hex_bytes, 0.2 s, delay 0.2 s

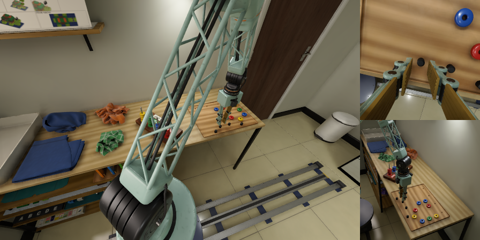R 298 656 672, -1 100 0, 92 1 38, 34. Base. Head -108 44. Camera 727, 0 69 72, 100 0 0

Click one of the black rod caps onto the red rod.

800801825800800800CE2800800800800800
